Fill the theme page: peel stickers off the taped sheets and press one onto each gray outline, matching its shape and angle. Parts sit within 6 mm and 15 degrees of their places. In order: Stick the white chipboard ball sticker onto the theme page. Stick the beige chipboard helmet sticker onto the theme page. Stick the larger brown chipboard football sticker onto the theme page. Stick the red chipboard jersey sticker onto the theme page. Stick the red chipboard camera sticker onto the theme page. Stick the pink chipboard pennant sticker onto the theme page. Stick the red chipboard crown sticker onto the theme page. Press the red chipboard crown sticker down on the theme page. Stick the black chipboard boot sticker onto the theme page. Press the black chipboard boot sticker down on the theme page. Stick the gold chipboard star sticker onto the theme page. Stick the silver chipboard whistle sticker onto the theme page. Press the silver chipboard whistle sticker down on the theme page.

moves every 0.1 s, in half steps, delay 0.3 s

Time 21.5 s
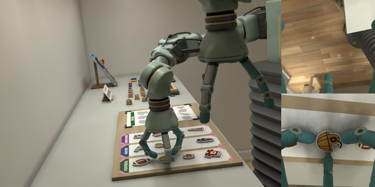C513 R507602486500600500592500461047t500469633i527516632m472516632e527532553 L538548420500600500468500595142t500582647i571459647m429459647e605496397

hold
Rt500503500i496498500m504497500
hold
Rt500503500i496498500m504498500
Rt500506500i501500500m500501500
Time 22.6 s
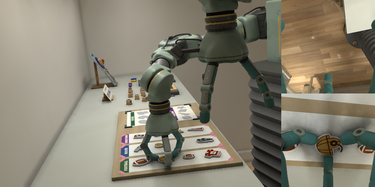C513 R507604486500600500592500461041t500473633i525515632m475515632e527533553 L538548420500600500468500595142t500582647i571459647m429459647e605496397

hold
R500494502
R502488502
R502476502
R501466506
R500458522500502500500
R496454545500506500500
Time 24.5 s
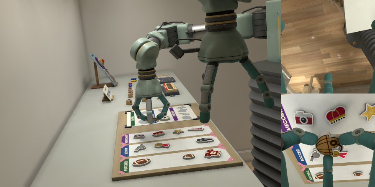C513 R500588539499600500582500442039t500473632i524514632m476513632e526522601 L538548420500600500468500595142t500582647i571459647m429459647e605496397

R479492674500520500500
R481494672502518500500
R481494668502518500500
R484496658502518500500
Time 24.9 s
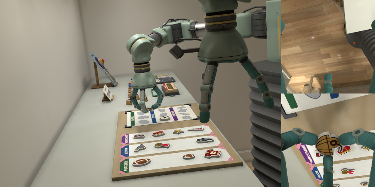C513 R496586566500600500575500434039t500473632i524514632m476514632e535520622 L538548421500600500468500595142t500582647i571459647m429459647e605496397

R487500630500516500500
R490506595
R495514555500506500500
R498520526
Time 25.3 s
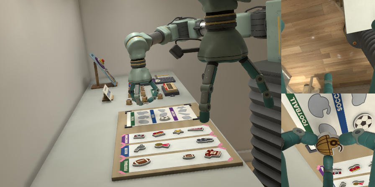C513 R493586592500600500568500427039t500473632i524514632m476514632e545520637 L538548421500600500468500595142t500582647i571459647m429459647e605496397

R501518508
hold
R502502500502500502500
hold
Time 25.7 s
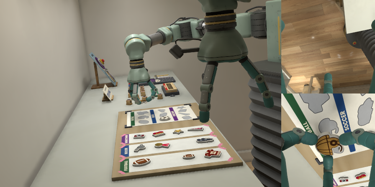C513 R492588602500600500565499424039t500473632i524514632m476514632e550520641 L538548421500600500468500595142t500582647i571459647m429459647e605496397

R504496498
hold
hold
R502516498500502500500
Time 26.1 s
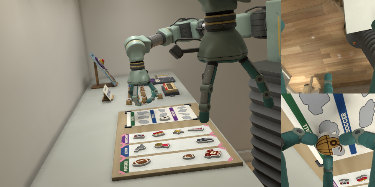C513 R492589602500600500565500424039t500473632i524514632m476514632e550521641 L538548421500600500468500595142t500582647i571459647m429459647e605496397

R502538496
R502556496
R502562496500502500500
R502554496
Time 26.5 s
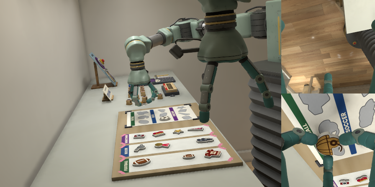C513 R492590602500600500565500424039t500473632i524514632m476514632e550521641 L538548421500600500468500595142t500582647i571459647m429459647e605496397

R502544498
R504530500
R504520500
hold
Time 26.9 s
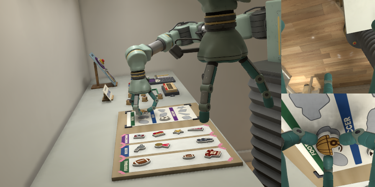C513 R491600601500600500564500423039t500473632i524514632m476514632e549525640 L538548421500600500468500595142t500582647i571459647m429459647e605496397

hold
hold
hold
hold
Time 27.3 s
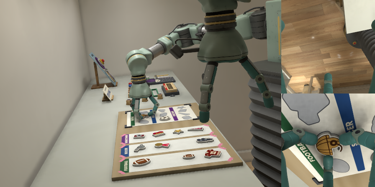C513 R492603601500600500564500423039t500473632i524514632m476514632e549527640 L538548421500600500468500595142t500582647i571459647m429459647e605496397

hold
R502498496
R503498494
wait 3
Rt500504499i495498498m504498499
Rt500501500i499500500m501500500
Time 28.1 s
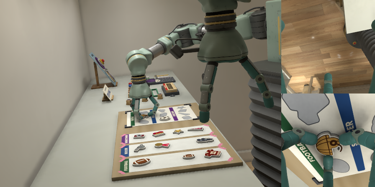C513 R492604601500600501564500423039t500473632i524514632m476514632e548527639 L538548421500600500468500595142t500582647i571459647m429459647e605496397

Rt500499500i501501500m499501500
R502498498t500497500i502501500m498501500
Rt500497500i502501500m497502500
Ri502501500
Rt500498500
Ri501501500
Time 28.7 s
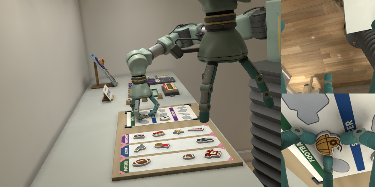C513 R492604600500600500564500423043t500470633i526515632m475514632e548527639 L538548421500600500468500595142t500582647i571459647m429459647e605496398

Ri501501500
hold
R502492500
R502478500
R505470506
R512470521
R517480537
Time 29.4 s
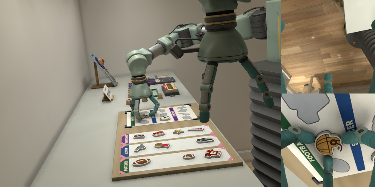C513 R492604600500600500564500423047t500468632i527516632m473516632e548527639 L538548421500600500468500595142t500582647i571459647m429459647e605496397

R518492541
R515504535
R510514521
R505518510
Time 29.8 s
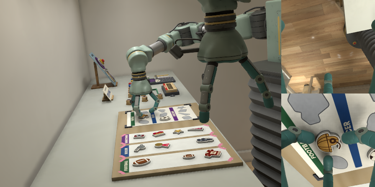C513 R493600603500600500564500423048t500468633i527516632m473516632e550525641 L538548421500600500468500595142t500582647i571459647m429459647e605496397

hold
hold
R504502500
Rm499501502
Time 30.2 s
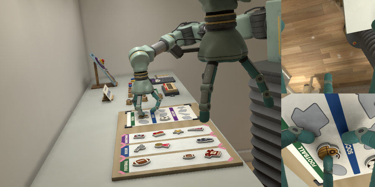C513 R494602607500600500564500423048t500468633i527516632m473516632e553526644 L538548421500600500468500595142t500582647i571459647m429459647e605496397

hold
R504500500m498501502
R504488500
R504474500m498501503
R503464486500502500500m498502503
R501460466500506500500m500501500
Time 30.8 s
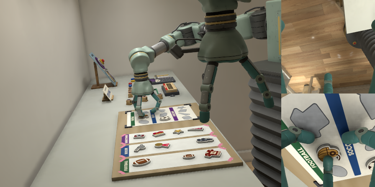C513 R494602607500600500564500423047t500468633i527516632m473515631e553526644 L538548421500600500468500595142t500582647i571459647m429459647e605496398

R498464430500510500500m501500499
R497468396500516500500
R496472364500520500500e436498431
R495474346500522500500e426498414
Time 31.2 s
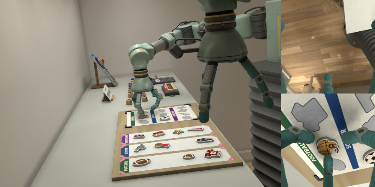C513 R494598606500600500563500423049t500468633i527516632m471517634e553525644 L538548421500600500468500595142t500582647i571459647m429459647e605496398

R496476336500524500500e423498402
R495480334500524500500
R497482334500526500500
R495482334500526500500
